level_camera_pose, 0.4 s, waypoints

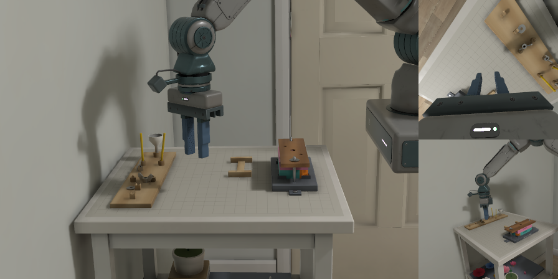R -38 335 1147, -1 100 0, -70 0 71, 29. Base. Camera 1242, -1 26 96, 100 4 0
R490584537499600500430500571029 B500500500

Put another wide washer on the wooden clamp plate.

R465589537499600500497500600029
